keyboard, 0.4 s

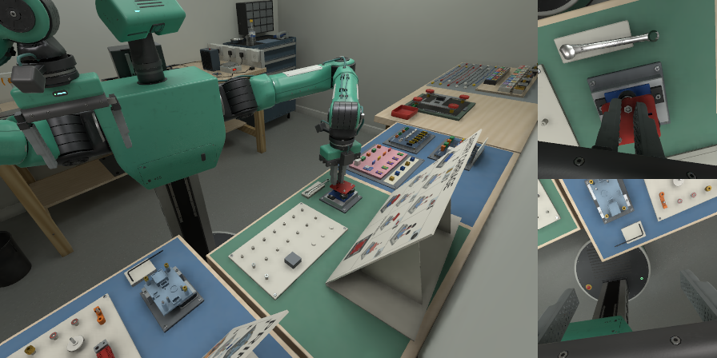R -328 215 418, 0 100 0, -85 0 -52, 110. L 187 489 676, 0 100 0, 93 0 36, 14. Camera 556, -3 58 82, 100 5 0

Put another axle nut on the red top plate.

L> a23 r15 s25 q11
